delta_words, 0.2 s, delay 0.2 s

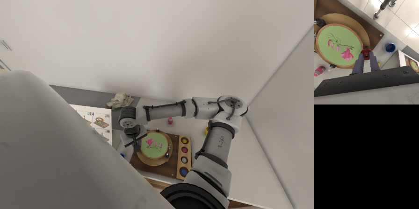R -104 524 257, 1 100 1, -84 1 -55, 18. Base. Camera 648, 0 68 73, 100 0 0

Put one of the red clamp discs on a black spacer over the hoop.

R down 9 close 18 B500500500
